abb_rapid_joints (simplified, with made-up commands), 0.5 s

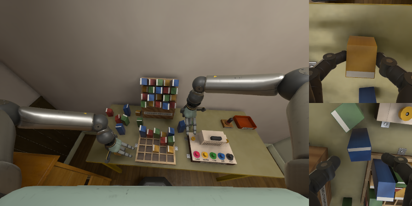R joints 97 37 -118 102 -66 1 -34, 514 -212 153, 0 0 -100, -99 -12 0, 60, tips 0 -39 145, 23 102 129, 0 38 146, -23 103 129. L joints 81 50 -122 123 -59 -26 60, 343 243 52, 1 1 -100, 13 99 1, 34, tips 0 28 144, 23 -94 136, 0 -24 146, -23 -98 133. Torso joints 847. Base. Camera 134 1 767, 66 0 -75, 1 -100 0
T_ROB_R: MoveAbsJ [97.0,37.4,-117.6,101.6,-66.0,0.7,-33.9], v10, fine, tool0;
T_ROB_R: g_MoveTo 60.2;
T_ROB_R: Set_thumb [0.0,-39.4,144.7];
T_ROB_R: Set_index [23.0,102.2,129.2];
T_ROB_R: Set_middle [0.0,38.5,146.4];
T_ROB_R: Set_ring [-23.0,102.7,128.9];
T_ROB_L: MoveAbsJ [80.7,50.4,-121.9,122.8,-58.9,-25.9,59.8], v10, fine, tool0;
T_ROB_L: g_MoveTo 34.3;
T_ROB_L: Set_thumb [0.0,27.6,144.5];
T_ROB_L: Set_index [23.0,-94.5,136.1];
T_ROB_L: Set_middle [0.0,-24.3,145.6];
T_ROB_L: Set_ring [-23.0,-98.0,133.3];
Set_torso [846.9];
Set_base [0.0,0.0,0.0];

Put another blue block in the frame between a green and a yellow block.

T_ROB_R: MoveAbsJ [97.0,37.4,-117.6,101.5,-66.0,0.7,-33.9], v10, fine, tool0;
T_ROB_R: g_MoveTo 60.9;
T_ROB_R: Set_thumb [0.0,-40.6,144.7];
T_ROB_R: Set_index [23.0,101.8,129.6];
T_ROB_R: Set_middle [0.0,38.2,146.4];
T_ROB_R: Set_ring [-23.0,102.9,129.0];
T_ROB_L: MoveAbsJ [83.5,51.5,-120.5,126.0,-62.6,-24.2,62.7], v50, fine, tool0;
T_ROB_L: g_MoveTo 19.3;
T_ROB_L: Set_thumb [0.0,3.7,136.5];
T_ROB_L: Set_index [23.0,-83.5,142.9];
T_ROB_L: Set_middle [0.0,8.9,131.2];
T_ROB_L: Set_ring [-23.0,-89.6,139.7];
Set_base [-0.1,0.0,0.0];
